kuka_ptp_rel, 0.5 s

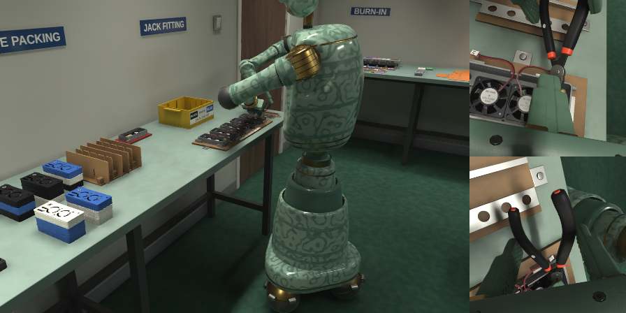R joints 92 71 -107 118 -110 106 118, 287 -321 76, -53 10 -84, -80 27 54, 57. L joints 71 -2 -99 90 -115 38 -26, 305 -238 51, -19 -75 -64, -97 26 -1, 0. Torso joints 302. Base. Camera -21 1648 607, 22 -90 -38, -97 -24 0

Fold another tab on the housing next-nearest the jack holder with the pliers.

R: PTP_REL {A1 -0.33, A2 0.30, A3 -0.01, A4 0.61, A5 -0.17, A6 -0.35, A7 0.48}
R: GRIP(46.9)
L: PTP_REL {A1 0.49, A2 0.26, A3 0.30, A4 0.31, A5 0.51, A6 0.28, A7 -0.26}
L: GRIP(5.0)
